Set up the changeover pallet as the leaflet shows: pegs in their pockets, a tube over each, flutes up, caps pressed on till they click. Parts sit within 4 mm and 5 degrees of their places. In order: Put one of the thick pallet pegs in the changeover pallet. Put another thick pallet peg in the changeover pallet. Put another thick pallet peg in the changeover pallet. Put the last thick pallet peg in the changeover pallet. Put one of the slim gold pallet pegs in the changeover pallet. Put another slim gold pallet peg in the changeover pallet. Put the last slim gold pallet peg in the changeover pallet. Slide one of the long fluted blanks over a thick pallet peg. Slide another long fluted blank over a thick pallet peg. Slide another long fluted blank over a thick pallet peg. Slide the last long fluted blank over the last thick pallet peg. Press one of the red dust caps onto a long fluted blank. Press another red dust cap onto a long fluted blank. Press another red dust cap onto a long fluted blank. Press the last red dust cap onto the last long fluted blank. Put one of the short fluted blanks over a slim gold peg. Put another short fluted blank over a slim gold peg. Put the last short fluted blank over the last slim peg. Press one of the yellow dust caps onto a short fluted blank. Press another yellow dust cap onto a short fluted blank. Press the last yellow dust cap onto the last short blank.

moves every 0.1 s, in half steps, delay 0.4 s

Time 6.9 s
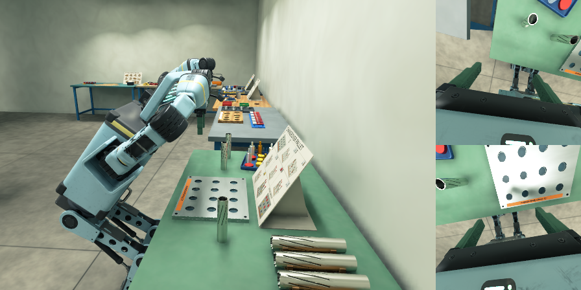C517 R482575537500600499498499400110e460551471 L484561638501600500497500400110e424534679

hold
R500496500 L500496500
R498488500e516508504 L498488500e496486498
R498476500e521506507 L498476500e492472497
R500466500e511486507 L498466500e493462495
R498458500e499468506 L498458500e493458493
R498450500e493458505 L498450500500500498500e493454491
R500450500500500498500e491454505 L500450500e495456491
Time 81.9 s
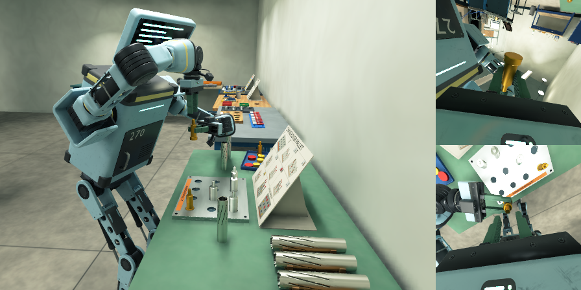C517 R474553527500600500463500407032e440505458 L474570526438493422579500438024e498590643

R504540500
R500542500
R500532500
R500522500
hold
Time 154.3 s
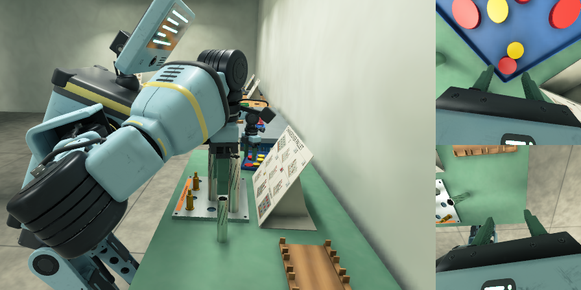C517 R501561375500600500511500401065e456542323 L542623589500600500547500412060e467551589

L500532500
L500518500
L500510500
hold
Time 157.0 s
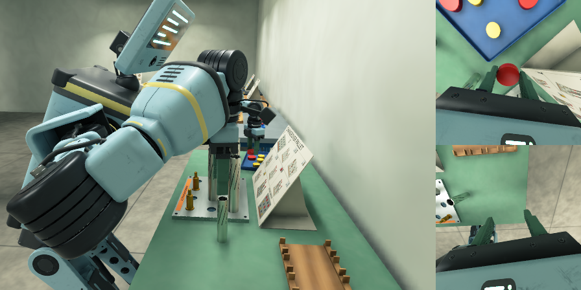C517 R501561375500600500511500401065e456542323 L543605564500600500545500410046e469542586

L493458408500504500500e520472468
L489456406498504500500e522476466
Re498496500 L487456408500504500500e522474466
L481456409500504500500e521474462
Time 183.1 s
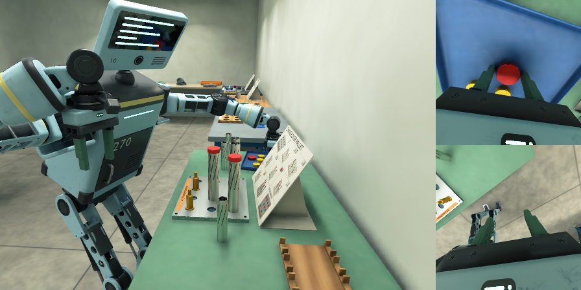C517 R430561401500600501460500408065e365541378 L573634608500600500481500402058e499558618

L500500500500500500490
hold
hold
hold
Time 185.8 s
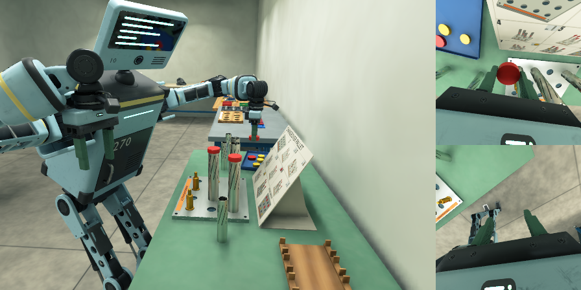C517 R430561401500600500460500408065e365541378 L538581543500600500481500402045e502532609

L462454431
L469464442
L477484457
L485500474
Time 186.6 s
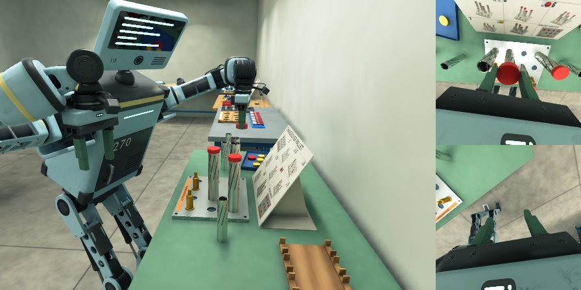C517 R430561401500600501460500408065e365541378 L522563514500600500481500402045e505521587

L492514503501500508500
L485530506504500517500
L485544506506500521500
L487550505505500523500
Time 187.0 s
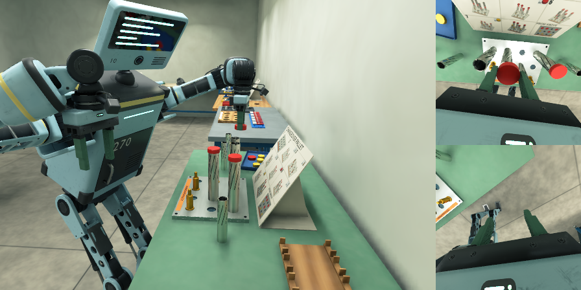C517 R430561401500600501460500408065e365541378 L522564513499600500481500402045e505521587

L492544503504500521500e507520493
L496532502502500514500e505514495
L496522500501500506500
L498516500
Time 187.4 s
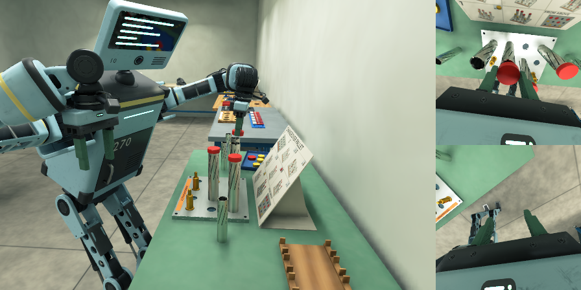C517 R430561401500600501460500408065e365541378 L519574514483598504481500402045e507527586

L496508502
L492502501500500498500
L494504501497500490500
L498506502496500481500
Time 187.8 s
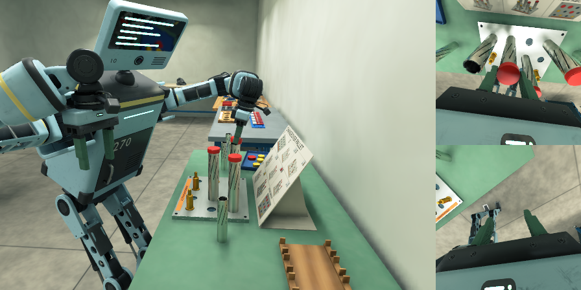C517 R430561401500600501460500408065e365541378 L518578514479598504480500402045e508529585

L500508500495500473500
L500508500493500471500
L500510500494500481500
L500512500
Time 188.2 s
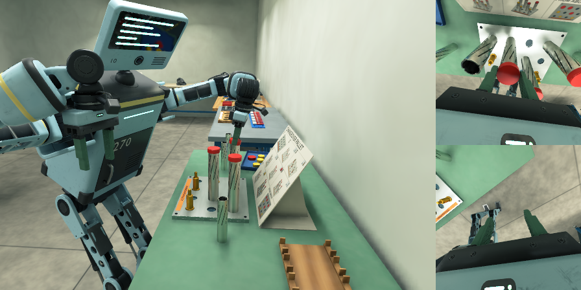C517 R430561401500600501460500408065e365541378 L517579515489599503481501402045e507529588

L502514500
L502514500
L500518500
L500522500
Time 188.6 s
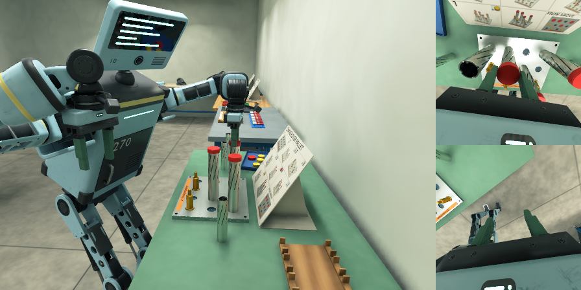C517 R430561402500600501460500408065e365541378 L517582515501600500481500402045e506528591

L500524500
hold
hold
L502502498500500500500
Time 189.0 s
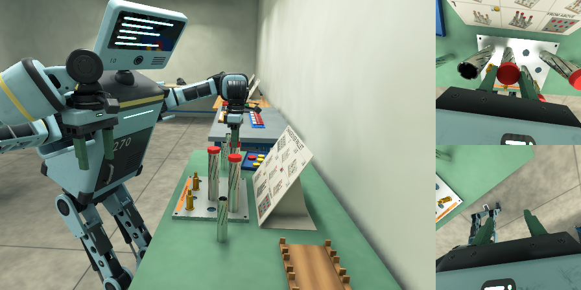C517 R430561402500600501460500408065e365541378 L517582515501600499481500402045e507529591

hold
hold
L500502500
L500500500500500500500
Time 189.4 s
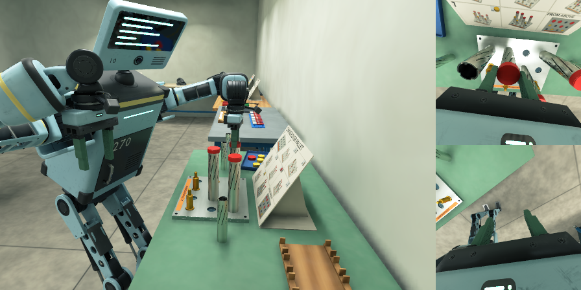C517 R430561402500600501460500408065e365541378 L517582515501600500481500402045e507529591

hold
hold
hold
hold
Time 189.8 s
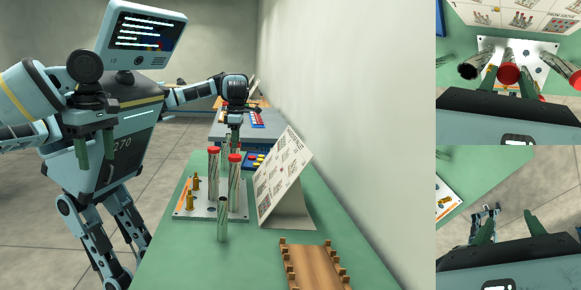C517 R430561402500600500460500408065e365541378 L518582515501600500481500402045e507529591

L500500500500500500513
hold
hold
hold
L500492500
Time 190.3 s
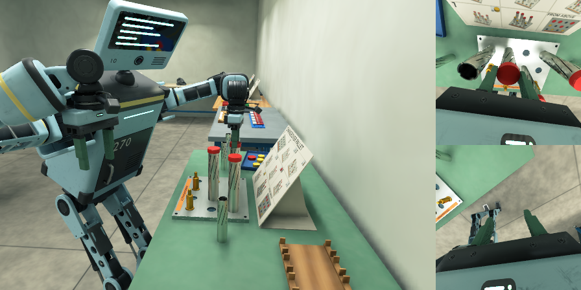C517 R430561401500600500460500408065e365541378 L518582515501600500481500402048e507529591

L498478500
L503454504
L515428510
L536438522500498500500
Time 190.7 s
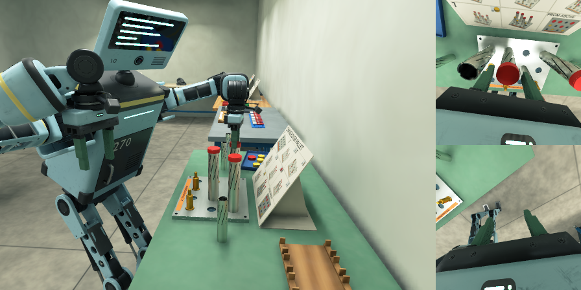C517 R430561401500600501460500408065e365541378 L518581515501600500481500402058e506528591

L562482540502496502500
L572520557502496502500e498518534
L562538568500496500500e494520548
L545542576500496498500
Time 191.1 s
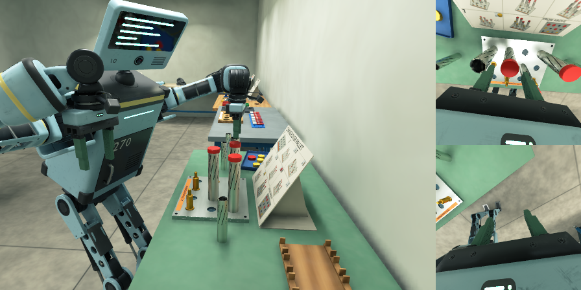C517 R430561401500600501460500408065e365541378 L523568518501600500482500402058e505524592

L532544583500496500500
L526548586500496500500
L522546587500496500500
L515546589500496500500
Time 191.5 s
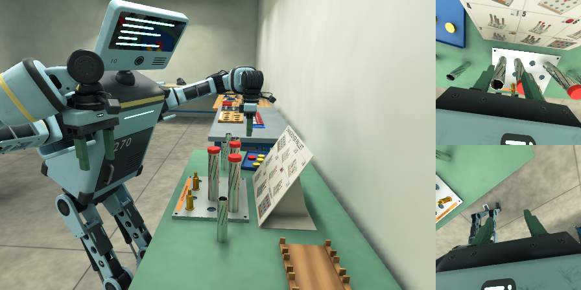C517 R430561401500600501460500408065e365541378 L535575532500600500484500401058e504529601

L511546590500496500500e470524565
L509546588500496500500e467520558
L511544588500496500500
L511546588500496500500
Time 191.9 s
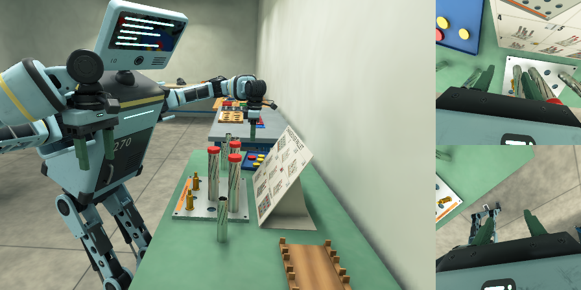C517 R430561401500600501460500408065e365541378 L540586551500600500488500401058e499537616

L511546590500496500500
L511546590500496500500
L511544588500496500500
L511546588500496500500
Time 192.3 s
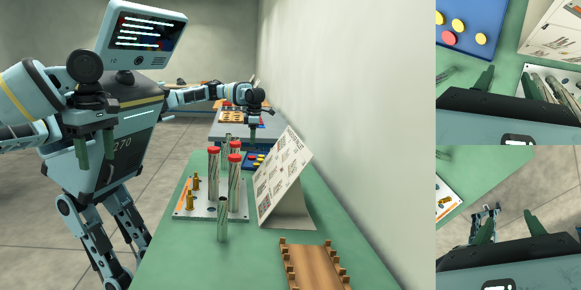C517 R430561401500600501460500408065e365541378 L542596571500600500491500400058e491542629

L513546588500496500500
L513544588500496500500
L511544588502496500500
L510544584502496500500
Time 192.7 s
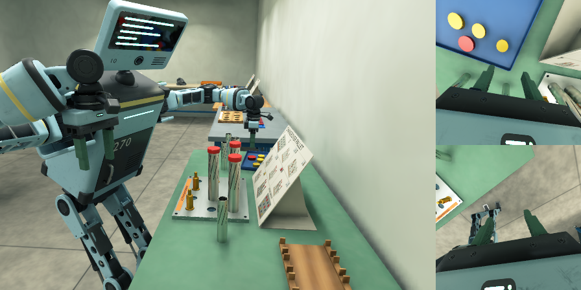C517 R430561401500600501460500408065e365541378 L545608594500600500494500400058e483547638

L509542574500496500500
L508536553
L504532531
L502522514
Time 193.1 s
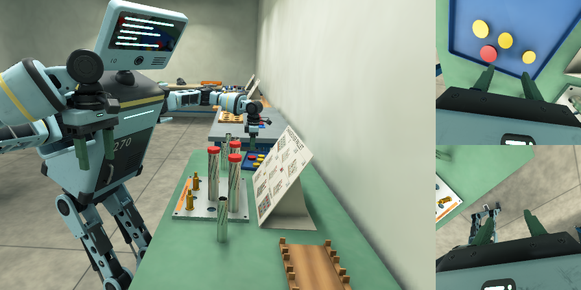C517 R430561401500600501460500408065e365541378 L547616611500600500497500400058e478551643

hold
hold
hold
hold
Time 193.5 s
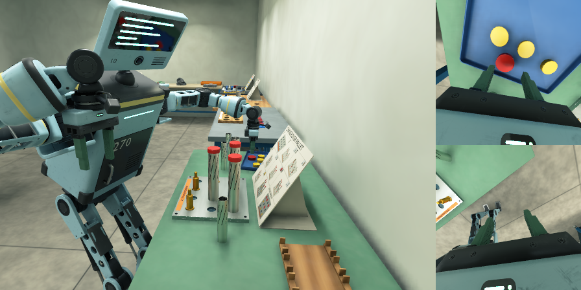C517 R430561401500600501460500408065e365541378 L548623619500600500498500400058e477552643

L501514506e504494498
L505530511
L505536507
L500540504
L500532502
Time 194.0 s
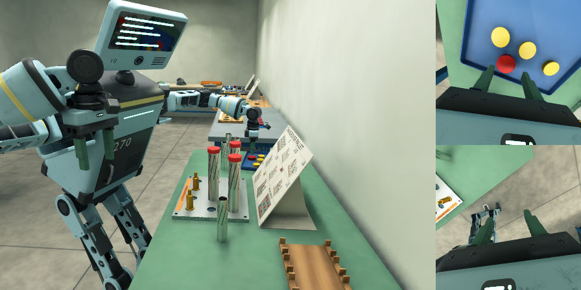C517 R430561401500600501460500408065e365541378 L548626620500600500498500400058e477552643

L500522500
hold
hold
L500500500500500500460
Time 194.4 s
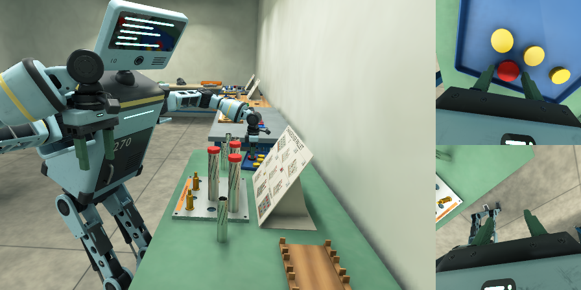C517 R430561401500600501460500408065e365541378 L549633621500600500498500400058e479553642

L500500500500500500460
L500500500500500500460
L500500500500500500460
L500500500500500500490
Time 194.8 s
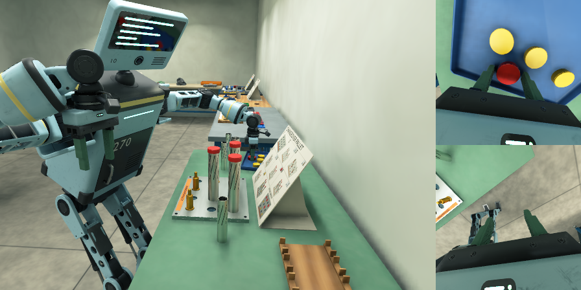C517 R430561401500600501460500408065e365541378 L549634621500600500498500400050e479553641

L500500500500500500490
L500500500500500500490
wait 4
L500474500
L498448496
L491432475
L484426450
L480432431
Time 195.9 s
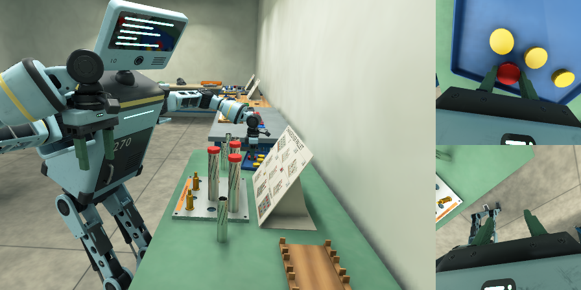C517 R430561401500600501460500408065e365541378 L549632621500600500498500400045e479553642

L477440425500500500500
L477444421
L478442419
L475442420e522478485
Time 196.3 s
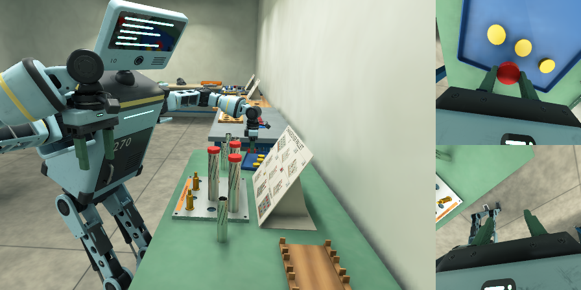C517 R430561402500600500460500408065e365541378 L546618613500600500498500400045e477550643

L475442420
L476442418500500500500
L475446420
L477444421
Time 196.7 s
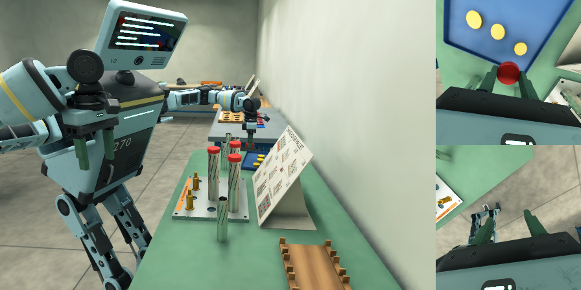C517 R430561401500600500460500408065e365541378 L540604593500600500498500400045e480547641

L477444421
L475444420e531468457
L475444420e532464454
L475442420e533464448
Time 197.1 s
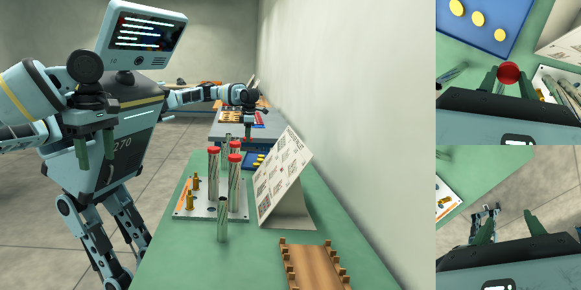C517 R430561401500600500460500408065e365541378 L535591575501600500498500400045e487542634

L477444421e529462447
L477444421500498500500
L477446423
L479450427
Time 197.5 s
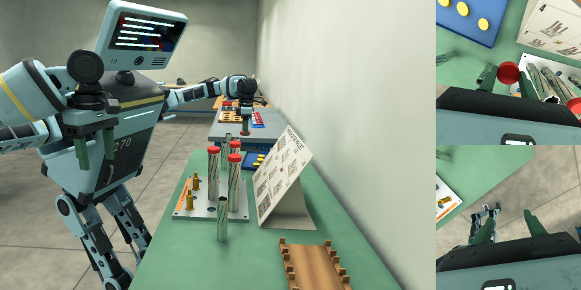C517 R430561401500600500460500408065e365541378 L530580559500600500498500400045e494535624

L481460437
L487480456
L491498473
L495504487
